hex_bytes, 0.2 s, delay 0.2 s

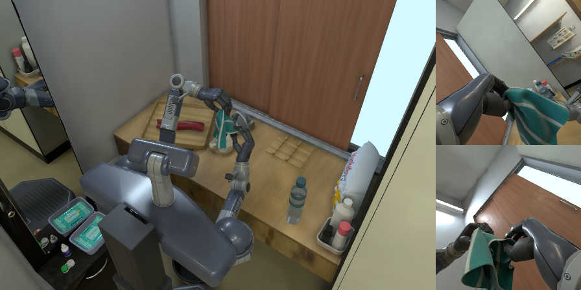R 57 1116 1172, -45 -38 81, 72 -69 9, 0, tips 17 46 121, 22 59 125, 4 56 124, -13 54 122, -28 55 109. L 16 1046 1197, 62 71 -34, -62 71 33, 0, tips 18 -46 121, 20 -61 126, 4 -55 124, -13 -53 121, -27 -55 109. Base. Camera 2235, -1 72 70, 100 1 0

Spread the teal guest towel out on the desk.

800800800800800800FFF7FB8107F97FC7F17F8800800800800800800800800800800800800800800800C9D7E69B486780D6CC8337FF70C8258007097F67FE715803800800800
